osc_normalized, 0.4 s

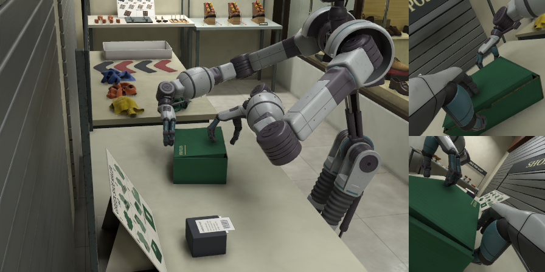R 715 -104 86, 0 35 -94, 1 94 35, 56, tips 21 20 154, 30 96 154, 6 96 154. L 487 4 144, 17 -1 -98, -98 2 -17, 61, tips 21 -16 153, 30 -99 155, 6 -98 154. Base. Camera 693 1938 945, -6 -92 -38, -100 5 3

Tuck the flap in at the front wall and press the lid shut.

[0.000, 0.000, 0.000, 0.000, 0.000, 0.000, 0.07, 0.000, 0.000, 0.000, 0.000, 0.000, 0.000, 0.000, 0.000, 0.000, -0.014, 0.002, -0.076, 0.006, 0.023, 0.000, -0.03, 0.000, 0.000, 0.000, 0.000, 0.000, 0.000, 0.000, 0.000, 0.000, 0.000, 0.000, 0.000]
